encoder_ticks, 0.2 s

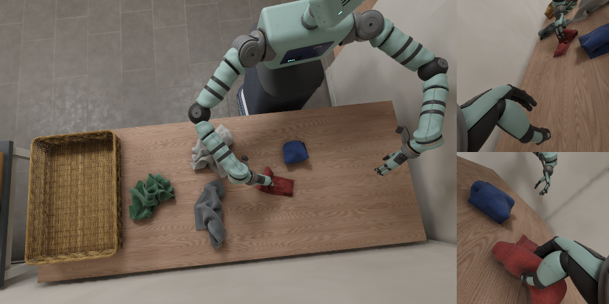R joints 50 63 -47 83 127 -52 -41, 567 -245 35, 11 20 -97, 46 86 23, 12, tips 12 25 104, 18 49 106, 4 50 105. L joints 72 63 -52 83 114 -70 0, 608 226 151, 0 0 -100, -64 77 0, 46, tips 13 -10 105, 18 -69 106, 3 -69 106. Torso joints 211. Base. Camera 620 -420 1186, -19 3 -98, 22 98 -1
2621,2770,1511,2996,3493,1456,1577,12,12,25,104,18,49,106,4,50,105,2871,2766,1451,2994,3347,1249,2053,46,13,-10,105,18,-69,106,3,-69,106,211,0,0,2048

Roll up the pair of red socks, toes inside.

2696,2773,1445,2996,3440,1409,1683,0,14,37,101,17,41,103,4,47,103,2871,2766,1451,2994,3348,1249,2053,46,13,-10,104,18,-69,106,3,-69,105,211,0,0,2048
